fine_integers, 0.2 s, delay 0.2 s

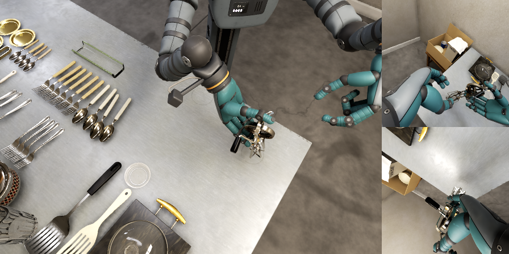R 575 -103 1054, 71 70 -8, -10 -1 -99, 96, tips 10 -13 121, 23 120 118, 3 106 126, -13 104 122, -34 117 93. L 556 37 1101, -13 -75 -65, -91 -18 38, 34, tips 15 -22 124, 24 -71 125, 6 -71 125, -10 -41 66, -22 -39 60. Camera 780 -294 1525, -45 8 -89, 15 99 2
57497,-10261,105387,-15305,6981,-5570,9600,1019,-1332,12076,2307,11981,11766,280,10635,12583,-1292,10381,12184,-3397,11671,9290,55613,3664,110100,19066,-13308,4563,3403,1520,-2212,12412,2361,-7144,12518,622,-7085,12528,-1015,-4061,6626,-2177,-3904,5994

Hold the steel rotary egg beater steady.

57460,-4856,104105,-13709,8924,-4967,9600,817,77,12386,2313,11984,11761,435,9637,12761,-1287,9417,12366,-3416,11746,9212,55584,3810,110150,19063,-13309,4575,3395,1516,-2149,12441,2359,-7150,12516,620,-7104,12534,-1022,-4092,6627,-2153,-3904,6007
